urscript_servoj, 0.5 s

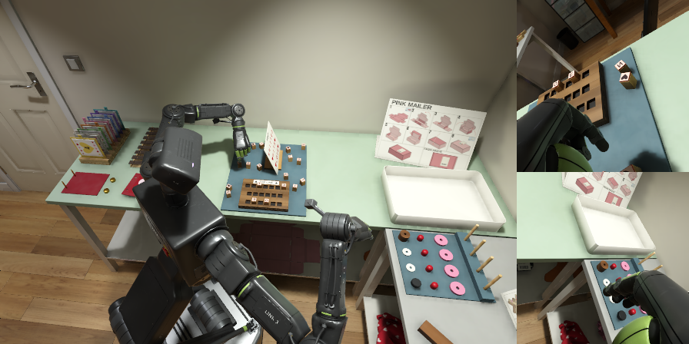R joints 31 83 10 125 87 -97 34, 360 -374 291, 0 0 -100, 100 0 0, 96, tips 15 -12 123, 21 106 124, 4 106 125, -13 107 122, -28 104 102. L joints 96 55 -110 73 134 -87 -108, 455 320 84, 0 -1 -100, 49 87 -1, 15, tips 15 -26 125, 15 -68 125, 6 -44 74, -10 -40 66, -21 -39 60. Torso joints 347. Base. Camera -138 -607 1107, 42 55 -72, 78 -62 -2
servoj([0.5472, 1.4563, 0.1683, 2.1804, 1.5180, -1.6926, 0.5923]) # right
rq_move(0) # right
set_thumb([0.015, -0.012, 0.123]) # right
set_index([0.021, 0.106, 0.124]) # right
set_middle([0.004, 0.106, 0.125]) # right
set_ring([-0.013, 0.107, 0.122]) # right
set_little([-0.028, 0.104, 0.102]) # right
servoj([1.6819, 0.9556, -1.9154, 1.2671, 2.3466, -1.5240, -1.8887]) # left
rq_move(215) # left
set_thumb([0.015, -0.026, 0.125]) # left
set_index([0.015, -0.068, 0.125]) # left
set_middle([0.006, -0.044, 0.074]) # left
set_ring([-0.010, -0.040, 0.066]) # left
set_little([-0.021, -0.039, 0.060]) # left
set_torso([0.347])
set_base([0.000, 0.000, 0.0000])

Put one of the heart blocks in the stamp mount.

servoj([1.6492, 0.9514, -1.9124, 1.2078, 2.3349, -1.5354, -1.9325]) # left
rq_move(216) # left
set_index([0.015, -0.066, 0.125]) # left
set_middle([0.006, -0.044, 0.075]) # left
set_ring([-0.010, -0.040, 0.065]) # left
set_little([-0.022, -0.039, 0.059]) # left
set_base([0.000, 0.000, -0.0004])
